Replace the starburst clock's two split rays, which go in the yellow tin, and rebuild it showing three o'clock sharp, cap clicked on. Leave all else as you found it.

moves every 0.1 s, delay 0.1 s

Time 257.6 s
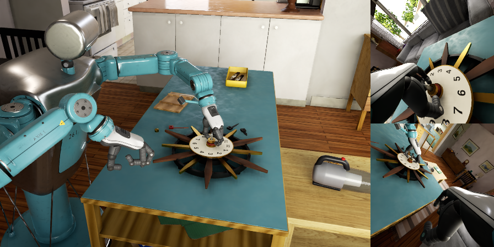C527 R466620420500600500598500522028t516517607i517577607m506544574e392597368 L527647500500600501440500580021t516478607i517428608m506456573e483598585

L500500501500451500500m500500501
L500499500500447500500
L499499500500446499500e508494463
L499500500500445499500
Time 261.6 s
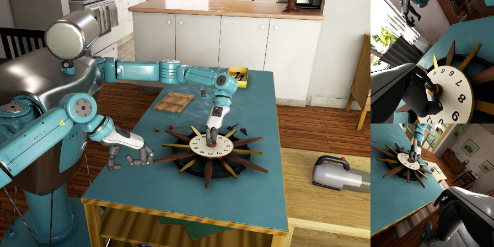C527 R466620420500600500598500522028t516517607i517577607m506544574e392597368 L527646499500600499535501594013t517473607i517435609m507455563e486602568

L500501500501492500500t499503500i500497500
L501501501501478500500t499507501i499494499m500501504
L501501502501462500500t500507500m500501506
L500500502500453500500t500502499
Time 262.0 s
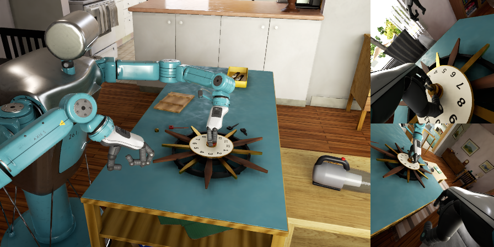C527 R466620420500600500598500522028t516517607i517577607m506544574e392597368 L527647499500600501516499599020t516478607i517430608m507456565e486603571

L499499501499453499500i500499500m500500506e492484531
L499499500499456500500t500497499m500500506
L499499500499457500500
L500500501499457500500
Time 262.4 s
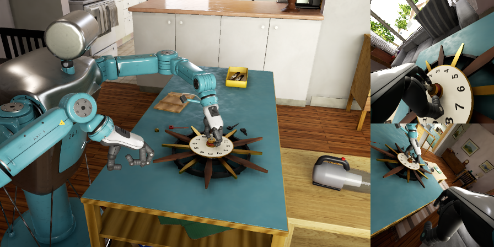C527 R466620420500600500598500522028t516517607i517577607m506544574e392596368 L527647499500600501452499587021t516478606i517428608m507456572e483597584

L500500501500455500500
L499500501500451500500m500500501
L500499500500447499500
L500499500499446499500
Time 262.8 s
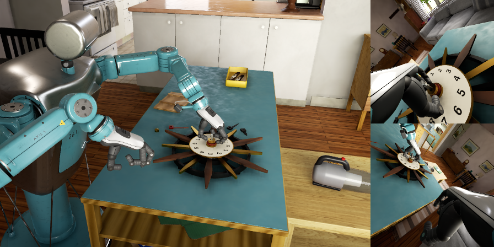C527 R466620420500600500598500522028t516517607i517577607m506544574e392597368 L527647500499600501407499538020t516478606i517428608m506456574e484593581

L499499500500446500500e507497457
L499500500500445500500
L499500500501445500500
L498501500501446500500e499499448
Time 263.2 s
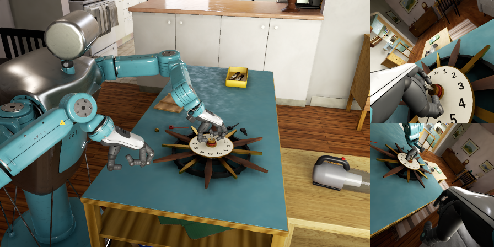C527 R466620420500600500598500522028t516517607i517577607m506544574e392597368 L527646500500600499408500461020t516478606i517428608m506456575e487592564

L498501499501452500500t501495500i501505500e495491453
L498499499500465500500e494489465
L499499499500478500500i501505500e494492479
L500500500500488500500i500505500
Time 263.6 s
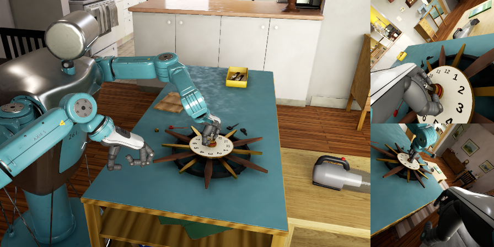C527 R466620420500600500598500522028t516517607i517577607m506544574e392597368 L526646500500600500447500415014t517474606i518433608m506456575e485591546

L500501500500494500500t500503500i500505500
L500500500t500502500i500501499
Lt500499499i500502498m500500498
Lt500497499i500502498m500500497
Lt500499499i500501499
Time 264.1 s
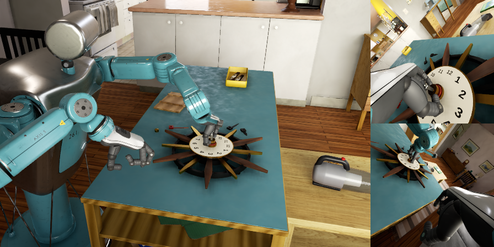C527 R466620420500600500598500522028t516517607i517577607m506544574e392597368 L526646500500600500454500411014t517475606i517435608m507456574e484590543

L500500500500501500500t500498500i500503500m500500497
L500500500500507500500m500500497
L500500500500515500500m500500497
L501500500500530500500m500500497
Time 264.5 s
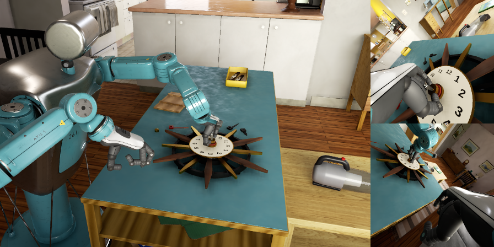C527 R466620420500600500598500522028t516517607i517577607m506544574e392597368 L526647500500600500450500413012t517473606i517435608m507456570e484590544

L502500501500544500500i501504498e503487540
L501501501500552501500m500500498
L501500500500553501500
L502501500500553501500t500498499i501504498m500500498e497498548
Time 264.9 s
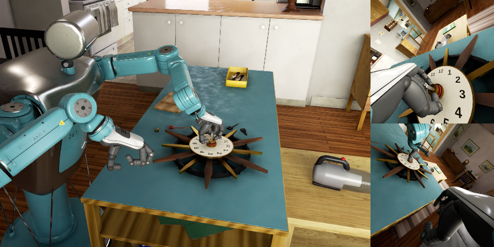C527 R466620420500600500598500522028t516517607i517577607m506544574e392597368 L526647500500600500411500454012t517473606i518436608m507456568e486586558

L501501500500554500500t500497499i500505498m500500497
L501500499500554500500
L501501499500553501500t500496498i501506498m500499498e493507534
L501501499499549501500m500499498e494502523
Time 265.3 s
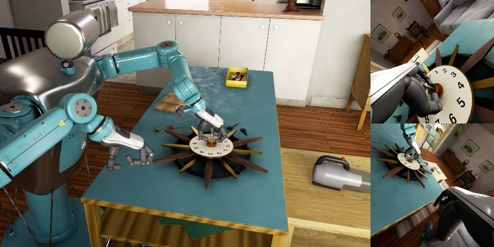C527 R466620420500600500598500522028t516517607i517577607m506544574e392597368 L527647500500600501405499530011t517472606i518436607m507456565e484587577

L501501499499544500500
L501500499500542500500
L500500498500541500500
L500500498500541500500e505529491
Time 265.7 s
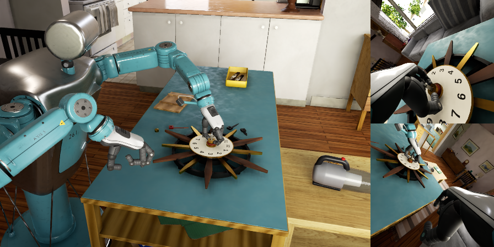C527 R466620420500600500598500522028t516517607i517577607m506544574e392597368 L527647500499600501444499583011t517472606i518435608m507455563e483590584

L500500498500545500500e507537480
L500501498500550500500t500497499
L499501498500544500500t500499499i500503499
L499500498500532500500t499500500i500499500
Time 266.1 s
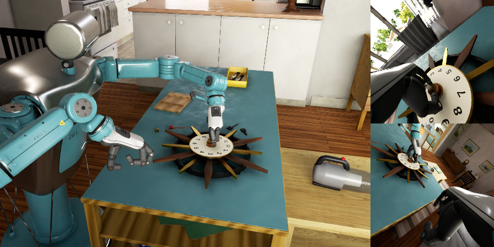C527 R466620420500600500598500522028t516517607i517577607m506544574e392597368 L527647499500600500505500600011t517472606i518436608m507455563e485602576

L499500499500520500500t500501500
L499501499501511500500t499502500i500498500
L499501499501500500500t499503500i500498500
L500500500501489500500t499505501i499496500
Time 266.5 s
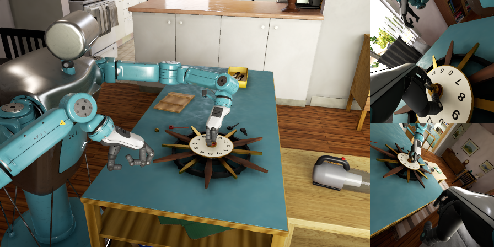C527 R466620420500600500598500522028t516517607i517577607m506544574e392597368 L527647499500600499537501593014t517473607i518434608m507455563e487603566

L500500501501473500500t499505501i499495500m500501505
L501501502501457500500t499504500m500501506e493493540
L500500502500452500500t500501499m500500507
L499499501499453500500t500499499m500500506
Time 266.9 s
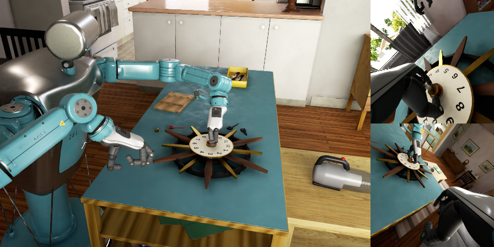C527 R466620420500600500598500522028t516517607i517577607m506544574e392597368 L528647499500600501501499600021t516479607i517429608m507456566e485602577

L499500501499455500500m500500505
L499500501499455500500m500501504
L500499501500454500500
L500499500500451500500
